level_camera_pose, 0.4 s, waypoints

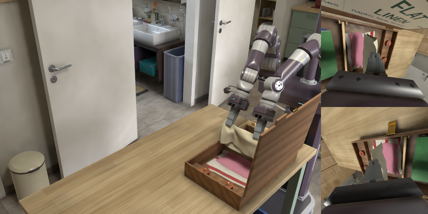R 310 746 1233, -36 87 -34, 63 49 60, 2. L 406 746 1130, -29 87 -39, -67 -48 -57, 2. Base. Camera 953, 0 47 88, 100 0 0
R578686558464587466563549560002 L601687533471587461433452443002 B500500500

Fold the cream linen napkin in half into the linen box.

R570689550461585463562553558004 L594689524468584457435447446004
